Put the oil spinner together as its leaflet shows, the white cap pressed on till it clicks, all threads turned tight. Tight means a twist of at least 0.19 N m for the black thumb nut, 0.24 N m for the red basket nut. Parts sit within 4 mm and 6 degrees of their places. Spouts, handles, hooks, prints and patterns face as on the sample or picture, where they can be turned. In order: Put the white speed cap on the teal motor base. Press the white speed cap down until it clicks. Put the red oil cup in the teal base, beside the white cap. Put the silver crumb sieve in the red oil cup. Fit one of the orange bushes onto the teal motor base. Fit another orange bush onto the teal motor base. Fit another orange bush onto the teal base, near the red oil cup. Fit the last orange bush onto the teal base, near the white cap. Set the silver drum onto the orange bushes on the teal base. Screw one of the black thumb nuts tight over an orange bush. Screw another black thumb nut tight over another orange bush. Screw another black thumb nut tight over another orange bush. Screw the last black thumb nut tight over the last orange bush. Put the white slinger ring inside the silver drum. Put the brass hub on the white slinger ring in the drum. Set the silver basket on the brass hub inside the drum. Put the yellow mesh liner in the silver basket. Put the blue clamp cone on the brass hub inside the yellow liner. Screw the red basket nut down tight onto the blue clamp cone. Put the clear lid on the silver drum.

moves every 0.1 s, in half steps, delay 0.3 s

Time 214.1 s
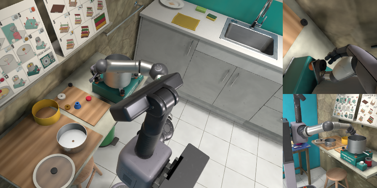C548 R468726478520597517435500576029t508517604i520559605m505558605r492534556e547667437

R551498554t500501500
R512500554
R463498515i499496500
R433498472
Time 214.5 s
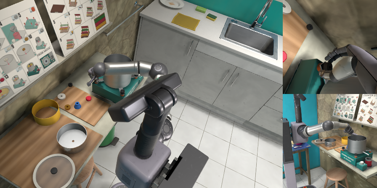C548 R467726472519597517434500575028t513520605i520559605m506561606r492534556e549667437

R457498464
R498498476e510502501
R520496494t506507500
R521498501t504507499
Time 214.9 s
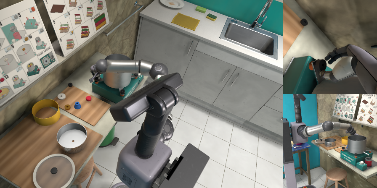C548 R469726479519597517435500576027t512519605i520559605m505559605r492534556e547666437

hold
hold
hold
hold
